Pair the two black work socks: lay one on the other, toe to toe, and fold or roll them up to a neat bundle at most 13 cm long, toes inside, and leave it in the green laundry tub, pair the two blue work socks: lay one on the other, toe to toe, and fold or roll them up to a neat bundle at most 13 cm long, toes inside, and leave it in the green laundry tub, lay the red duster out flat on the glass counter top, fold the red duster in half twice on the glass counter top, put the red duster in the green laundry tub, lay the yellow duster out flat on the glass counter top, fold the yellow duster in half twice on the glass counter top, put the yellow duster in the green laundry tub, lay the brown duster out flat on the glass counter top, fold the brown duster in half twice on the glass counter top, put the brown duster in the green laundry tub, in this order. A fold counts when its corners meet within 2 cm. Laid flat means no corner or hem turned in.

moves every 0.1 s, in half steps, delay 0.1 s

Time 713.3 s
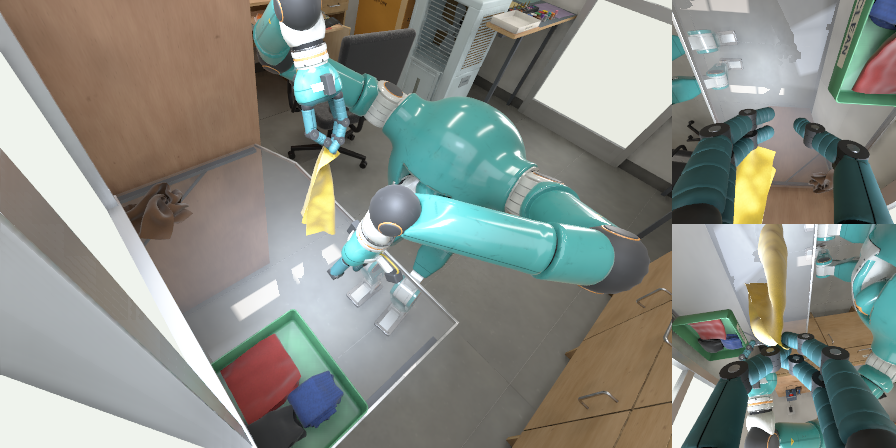C551 R509597378533590472579490560000t500500644i512505647m488494643e475590451 L522638333486598517423500436021t500519645i512482646m488482646e604583309

hold
hold
hold
hold
R524492493493492499500e503494497
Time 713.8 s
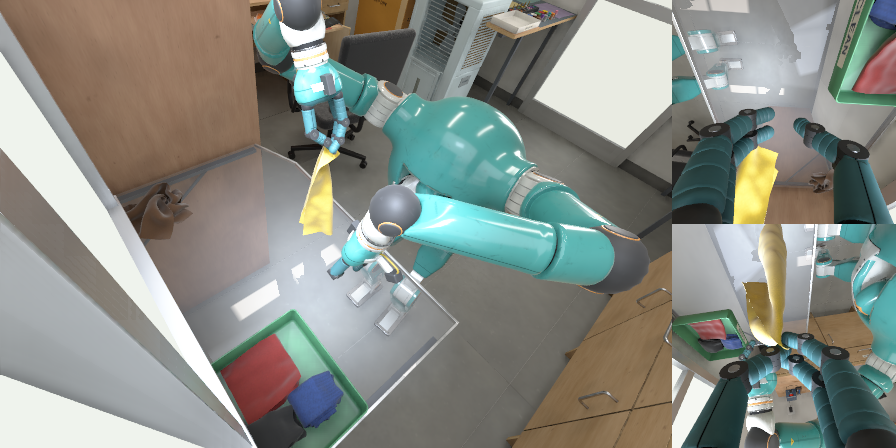C551 R509597378533590472579490560000t500500644i512505647m488494643e475590451 L522638333486598517423500436021t500519645i512482646m488482646e604583309

R549484487487484499500e504492490
R561482484484480499500e506492483
R559482483484480499500
R561484484484482499500
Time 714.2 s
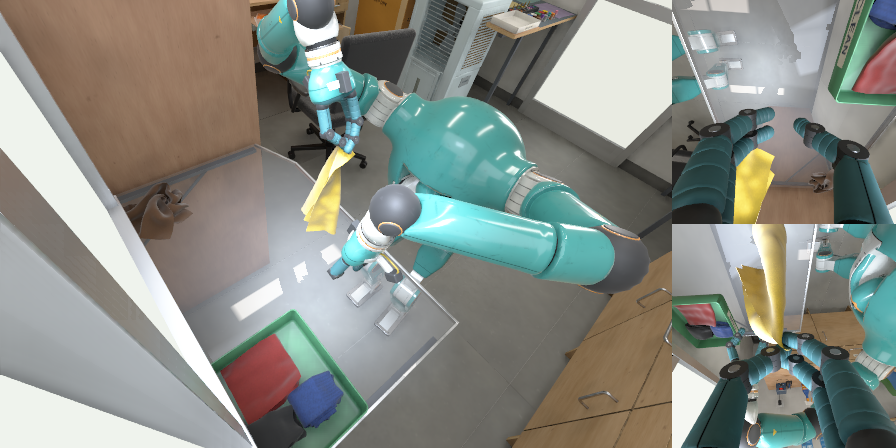C551 R518595376536588469573494568000t500500644i512505647m488494644e475589449 L522638333486598517423500436021t500519645i512482646m488482646e604583309

R562486486484480499500
R566490484486478497500
R566494484489474500500i500482490e508496466
R558502487489472503500e508498469
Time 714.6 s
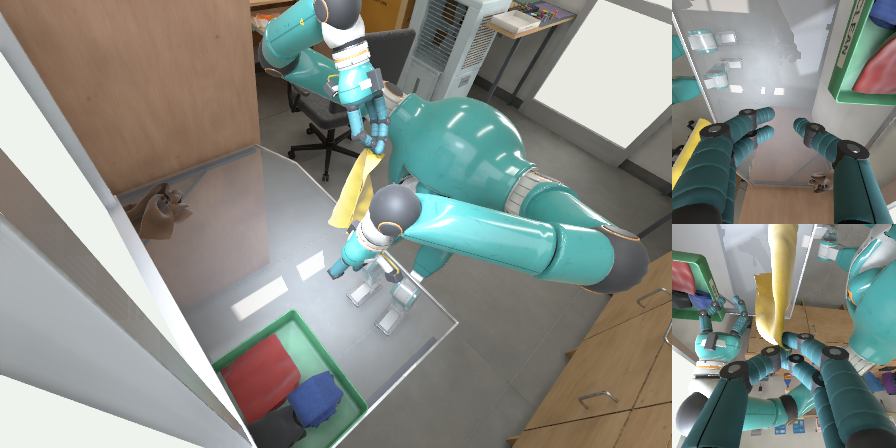C551 R531592373542584465562501578000t500500643i512504647m488494644e477589443 L522638333486598517423500436021t500519645i512482646m488482646e604583309

R544508490490474501500
R516520499496484501500
R487528504503494503500
R462536510507498501500
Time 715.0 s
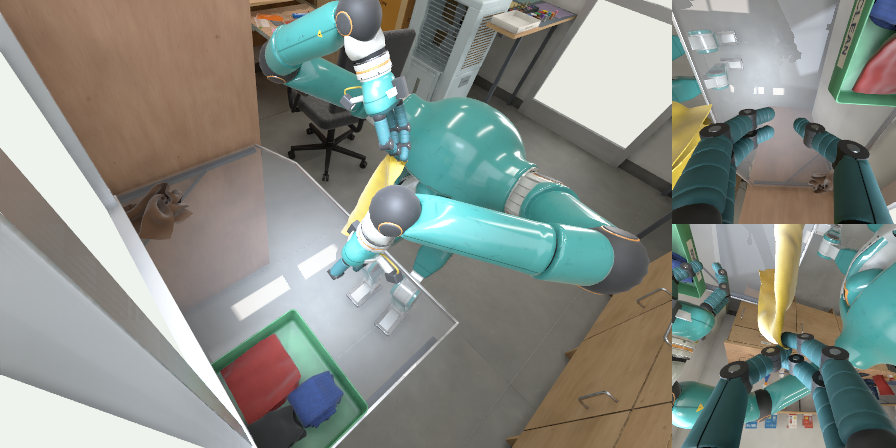C551 R541594371546583468548507588000t500500643i512504647m488494644e478589438 L522638333486597517423500436021t500519645i512482646m488482646e604583309

R448542513507498501500
R442546513506500503500e482528533
R441546514507500504500e485524533
R438548514510500504500e487522530
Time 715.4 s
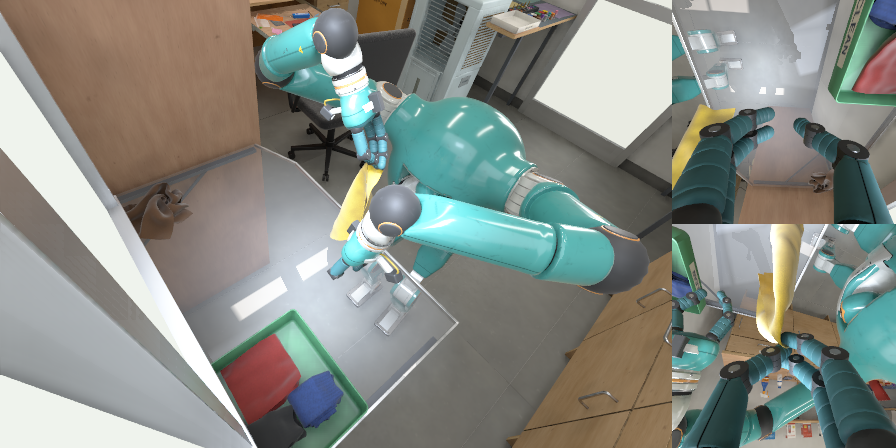C551 R529604373545585473547504588000t500500643i512504647m488494644e473596444 L522638333486597517423500436021t500519645i512482646m488482646e604583309

R435554514513500504500
R435556514513502504500
R434556516511502506500
R434556516513500507500
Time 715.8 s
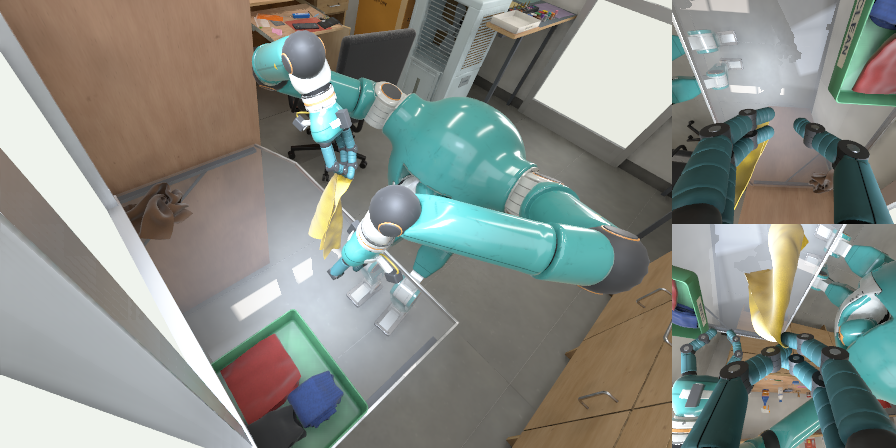C551 R517614376543588479547498588000t500500643i512504646m488494644e471601449 L522638333486597517423500436021t500519645i512482646m488482646e604583309

R434558516514500506500
R435558514513502504500e494518520
R438558514511502506500e496514518
R442558513511502508500
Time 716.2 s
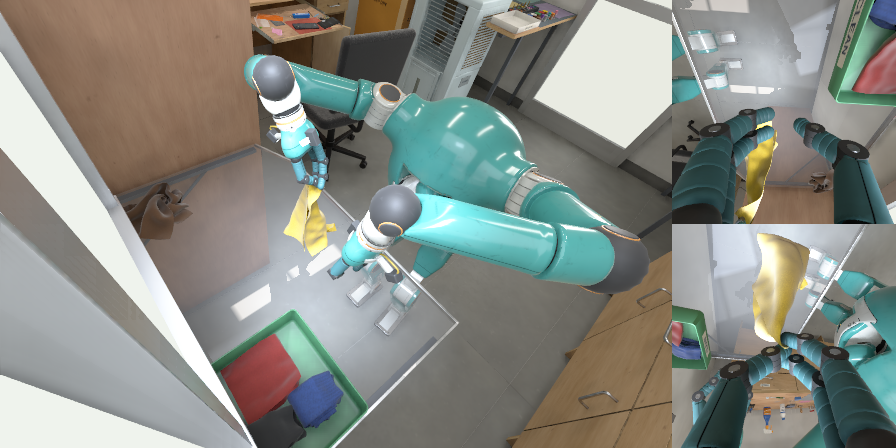C551 R501628380539591488548491587000t500500643i512504646m488494644e469607454 L522638333486597517423500436021t500519645i512482646m488482646e604583309

R445558513513504510500
R448556513513506510500
R451556513511506511500
R451556510511506511500
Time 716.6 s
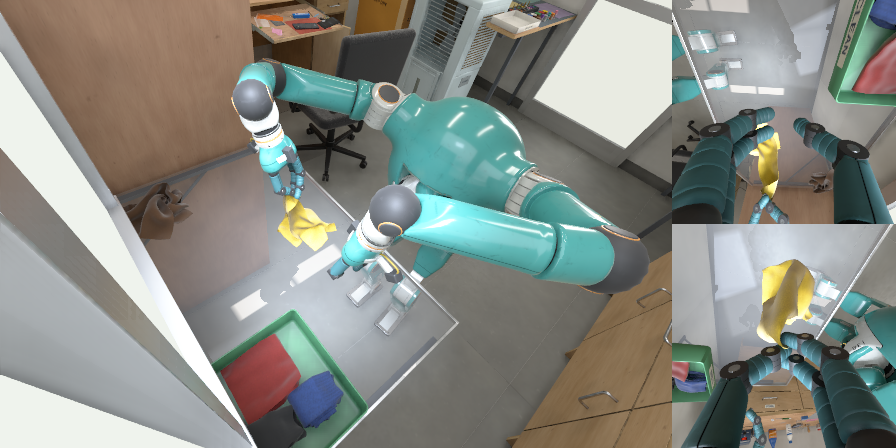C551 R490639383534594495551487585000t500500643i512504646m488494644e469610456 L522638333486597517423500436021t500519645i512482646m488482646e604583309

R451558510513506510500
R453556510513504510500
R453554510511506511500e499510501
R456550510509506511500e499508501
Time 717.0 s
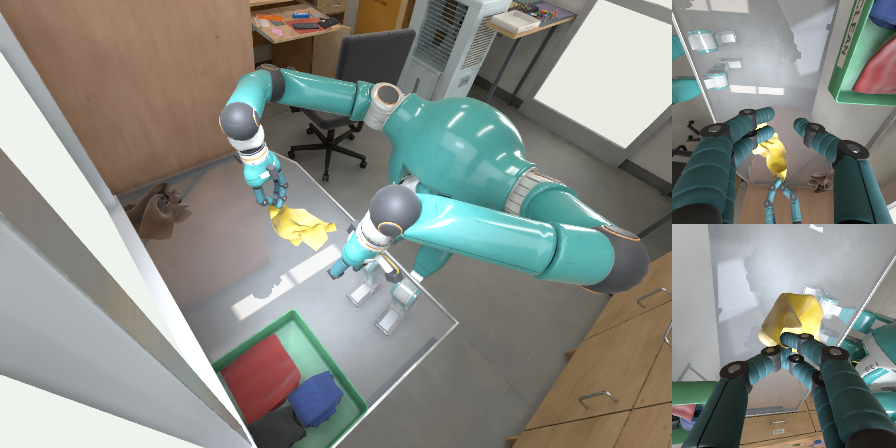C551 R479651385527596502555483582000t500500643i512504646m488494644e468614456 L522638333486598517423500436021t500519645i512482646m488482646e604583309

R458546509507508510500e500508506
R460546509506508508500
R462546507506508508500
R462546507506508508500
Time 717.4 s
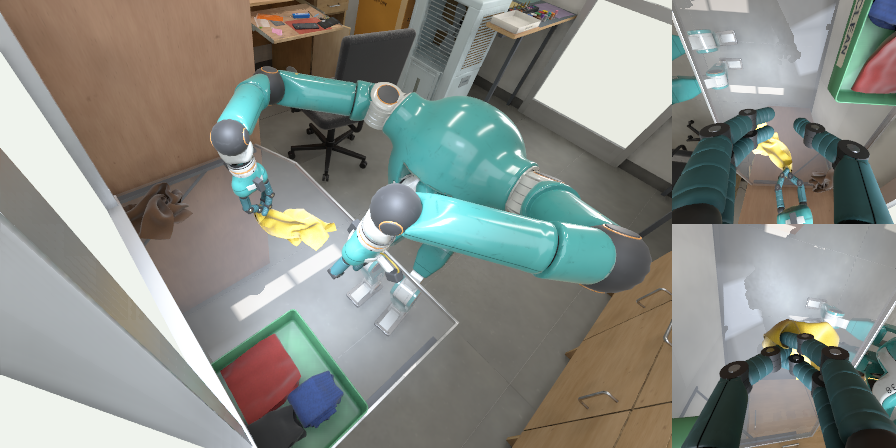C551 R470661387520598506561483577000t500500643i512504646m488494644e468616456 L522637333485597517423500436021t500519645i512482646m488482646e604582309

R463538506504508510500
R477524506
hold
hold
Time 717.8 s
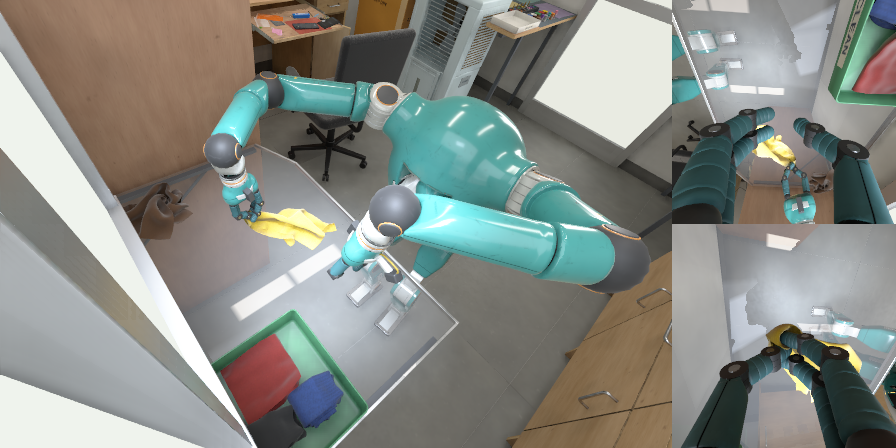C551 R463670389515598508566483574000t500500643i512504646m488494644e468619456 L522638333486598517423500436021t500519645i512482646m488482646e604582309

R501500499501502501500
hold
R500500500500500500500
hold
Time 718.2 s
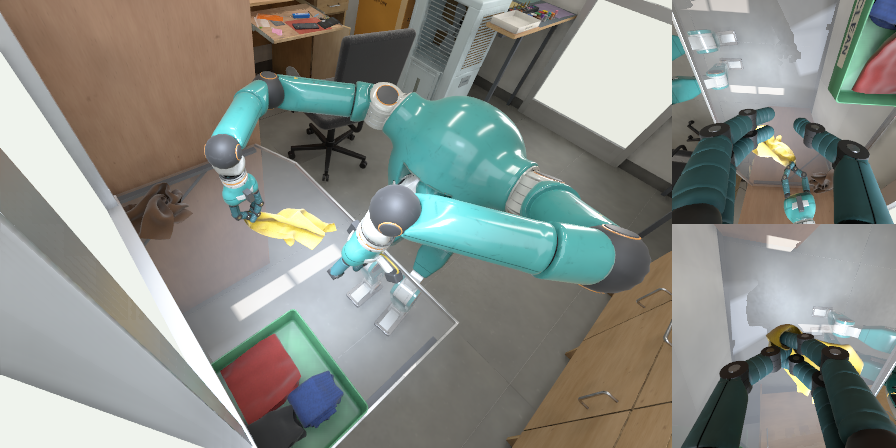C551 R463670389515599509566484573000t500500643i512504646m488494644e468619456 L522638333486598517423500436021t500519645i512482646m488482646e604582309

hold
hold
L496504510499516501500
L493506518496530501500
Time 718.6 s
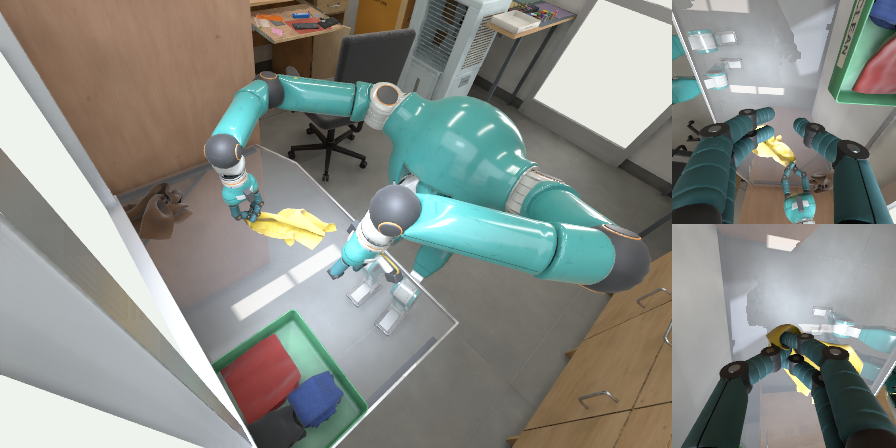C551 R463670389515599509566484573000t500500643i512504646m488494644e468619456 L521638333486598517421499439021t500519645i512482646m488482646e603583309

L490508521494536503500
L490508521494536503500
L492508520494536503500
L490508521494536503500
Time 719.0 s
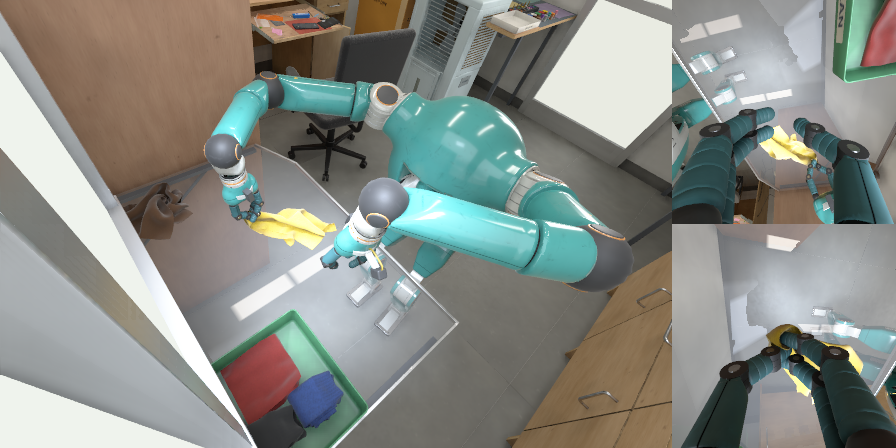C551 R462670389515599509566484573000t500500643i512504646m488494644e468619456 L519640338489598516407496463021t500519645i512482646m488482646e599584310

L490508521493536504500
L490508521493534504500
L490508521494534503500
L492508520494536503500
